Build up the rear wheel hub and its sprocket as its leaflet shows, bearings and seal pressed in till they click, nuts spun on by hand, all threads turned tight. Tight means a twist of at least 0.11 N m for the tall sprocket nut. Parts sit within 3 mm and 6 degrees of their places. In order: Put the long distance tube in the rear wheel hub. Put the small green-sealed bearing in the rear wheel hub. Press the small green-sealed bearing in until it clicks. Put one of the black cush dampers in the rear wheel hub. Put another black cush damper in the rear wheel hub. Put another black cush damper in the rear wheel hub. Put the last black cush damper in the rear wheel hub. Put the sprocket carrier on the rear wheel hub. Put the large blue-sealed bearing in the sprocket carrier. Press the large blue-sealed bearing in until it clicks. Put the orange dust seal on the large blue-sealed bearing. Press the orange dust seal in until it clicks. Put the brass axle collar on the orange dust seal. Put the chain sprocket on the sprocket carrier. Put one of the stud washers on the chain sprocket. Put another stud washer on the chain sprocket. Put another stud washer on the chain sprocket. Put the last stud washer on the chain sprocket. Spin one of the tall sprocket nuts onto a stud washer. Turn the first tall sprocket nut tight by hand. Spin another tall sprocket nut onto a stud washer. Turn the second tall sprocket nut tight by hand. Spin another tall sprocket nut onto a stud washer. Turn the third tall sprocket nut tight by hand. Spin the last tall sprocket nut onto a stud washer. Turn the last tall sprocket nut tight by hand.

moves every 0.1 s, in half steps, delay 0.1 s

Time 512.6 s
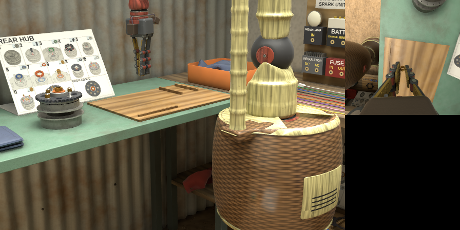C516 R461580670501600501412501548013e538457626

R411498423497400503500
R409498422499402502500
R406498419499402502500
R404498418496404502500
R404498418496408502500
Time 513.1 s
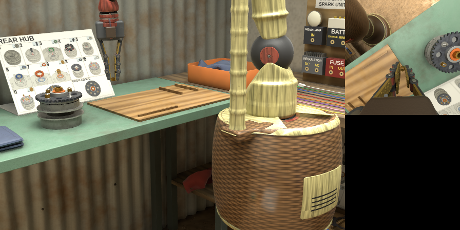C516 R437580650501600501407501463013e523462623

R406498419497416503500
R411498423497426503500
R427500434499444502500
R446504450499464502500
R469502472497482503500
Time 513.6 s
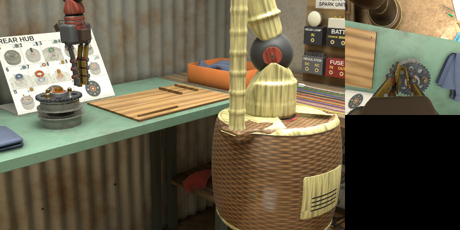C516 R416581633502600500444501417013e510468618

hold
hold
hold
hold
hold
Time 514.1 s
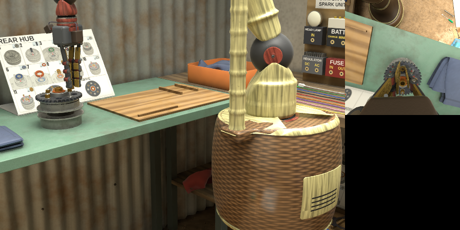C516 R412581629500600499451499413013e507469618

hold
hold
hold
R495500506
R487504510
R489506507
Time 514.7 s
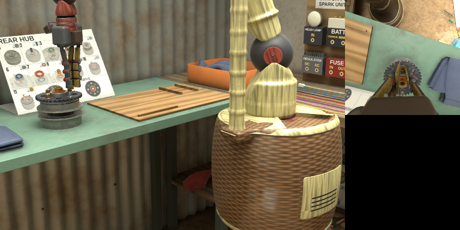C516 R411582630500600499451500413013e505471618

R499504502502500501500
R505502497
R508500496
R504502498
R503504500
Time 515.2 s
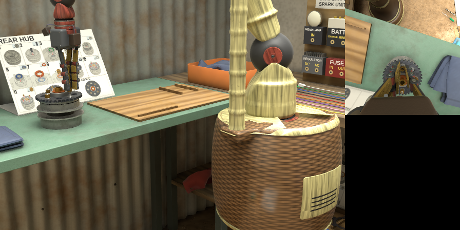C516 R410584630500600500451500413013e505471618

R502504501
R503504500
R503502500
R503500500
R503498500
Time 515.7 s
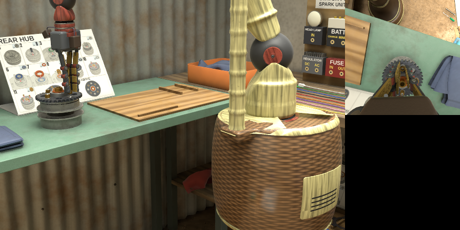C516 R410586630500600500451500413013e504472618

hold
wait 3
R506494499
hold
hold
hold
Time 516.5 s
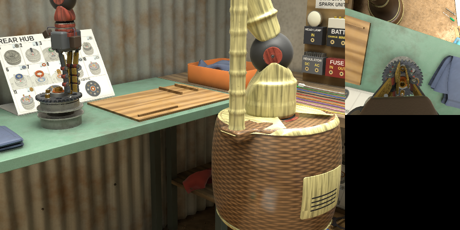C516 R410585630500600500451500413013e505471618

R503496500500500500510
R503496500500500500507
hold
hold
hold
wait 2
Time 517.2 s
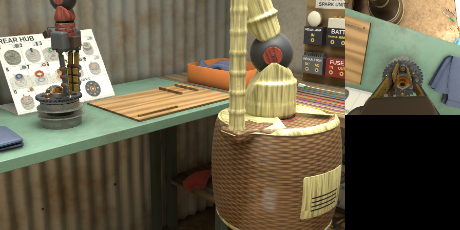C516 R410585630500600500451500413023e505472618

hold
hold
hold
hold
R506500499507500511500
R506500499515500523500
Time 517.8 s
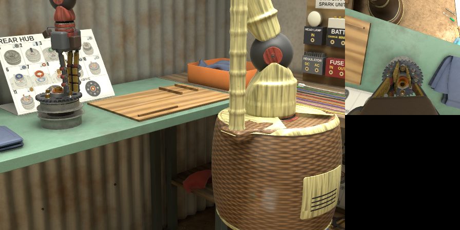C516 R410586631499600500451500413020e506471618

R508500496518502528500
R507498495518502528500
R505498497510500519500
R501496498504500508491
hold
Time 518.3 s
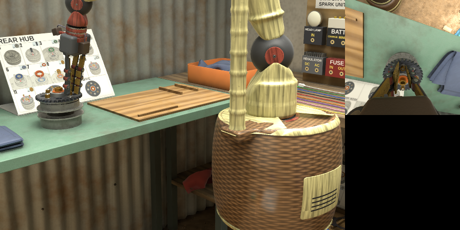C516 R411586630480597512450501413020e515466614

hold
R504496498
hold
hold
R506494499499508502500
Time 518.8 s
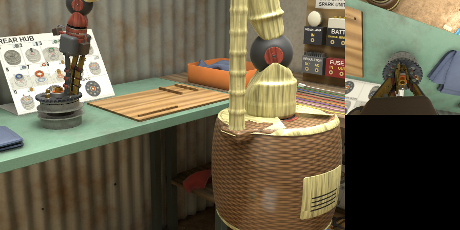C516 R410587630480597513450501413014e515466614

R506496499491544505497
R506496499484584510500
R506496499479608513500
R506496499477614515500
R504496501477614515500
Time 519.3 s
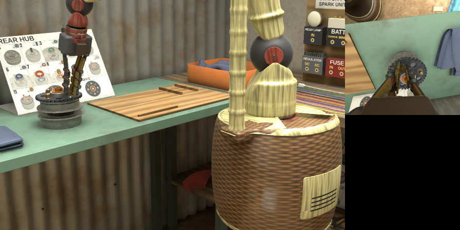C516 R410587630480597513410487457014e515466614

R504496501476614514500
R504496501477614515500
R504496501477614515500
R506496499477614515500
R506496499477614515500
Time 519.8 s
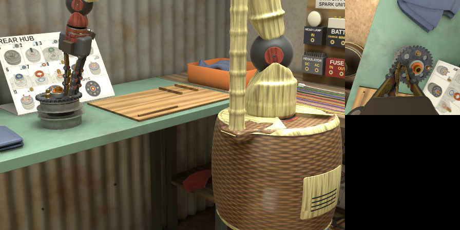C516 R410586630480597513420476556014e515467614

R506498499477614515500
R504498501477614515500
R504498501476614514500
R504498501476612514500
R504498501477612515500
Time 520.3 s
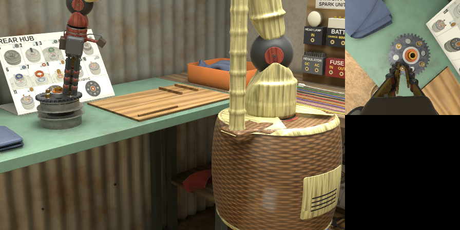C516 R410586630480597513509489599014e515467614

R504498501477614515500
R504498501477614515500
R504498501477612515500
R504496501477612515500
R504496501477612515500
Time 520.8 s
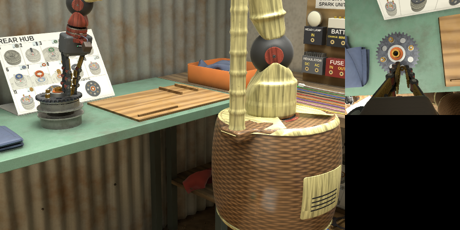C516 R410587630480597513589513545014e516468614

R504496501477612515500
R504496501477614515500
R504496501477614515500
R504496501477612515500
R504496501480612515500
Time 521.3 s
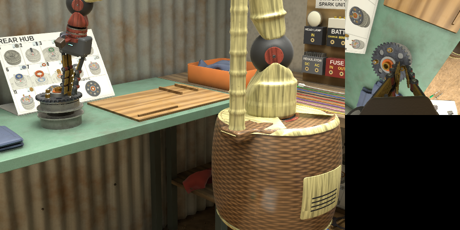C516 R410587630480597512581523446014e516468614

R504496501481606513500
R503496500487568510500
R503496500495528503500
Re484492500
hold
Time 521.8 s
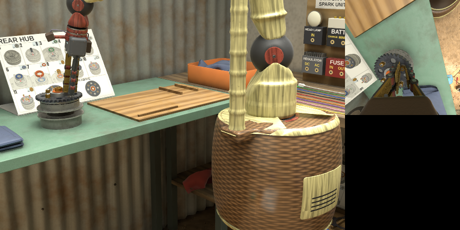C516 R410587630480597513533519407014e516468614

hold
hold
R504496501502498501510
R504496501502498501507
R503496500500500500500
hold
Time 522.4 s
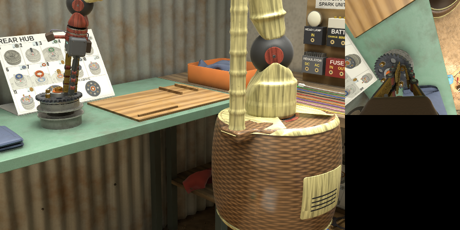C516 R411587630480597513534519408014e516468614

hold
R503496500
R503494500503492500500
R503492500509454495500
R503488500517414488500
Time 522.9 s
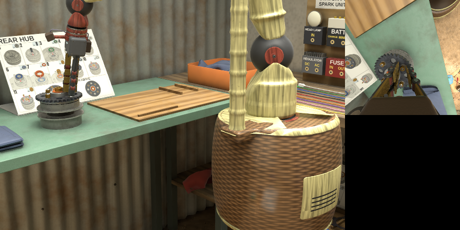C516 R411587631480597513535519408021e516468614

R503488500521390487500
R503490500523382485500
R503492500523382485500
R503494500524382484500
R504496498524382484500
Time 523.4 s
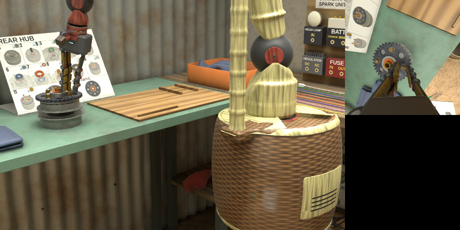C516 R410585630480597513597522488021e516467614

R504496498523380485500
R503496500523380485500
R502496501524382486500
R503496500524382486500
R503496500526382485500
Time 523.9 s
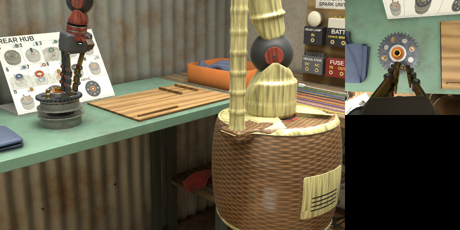C516 R410585630480597513557501582021e516466614

R503496500524380484500
R503496500524380484500
R503496500523382485500
R504496498523382485500
R503496500524382486500
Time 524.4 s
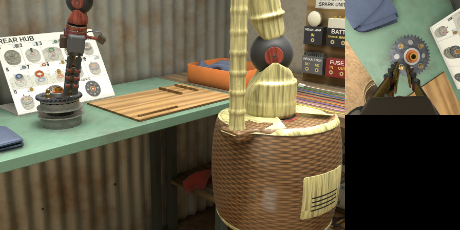C516 R411585630480597512456480587021e516466614

R503496500526382485500
R503500500526380485500
R503502500524380484500
R503504500523382485500
R503502500523382485500
